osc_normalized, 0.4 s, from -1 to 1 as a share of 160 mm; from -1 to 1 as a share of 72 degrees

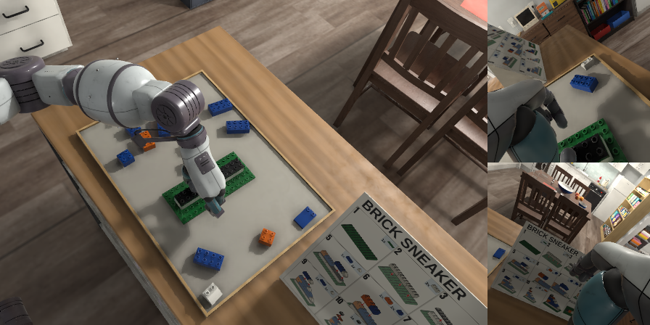R 668 -451 367, 0 0 -100, 100 0 0, 119, tips 21 -14 152, 30 130 154, 6 130 155. L 716 -10 39, 1 2 -100, -11 99 2, 20, tips 23 -30 131, 26 -87 135, 9 -55 92. Base. Camera 506 -319 848, 37 36 -85, 82 -56 12

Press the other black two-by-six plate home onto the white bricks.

[0.000, 0.000, 0.000, 0.000, 0.000, 0.000, -1.00, 0.000, 0.000, 0.000, 0.000, 0.000, 0.000, 0.000, 0.000, 0.000, 0.046, 0.045, 0.210, 0.000, 0.000, 0.000, 0.45, 0.004, 0.027, 0.009, -0.006, -0.013, 0.000, 0.000, 0.000, 0.000, 0.000, -0.001, -0.001]
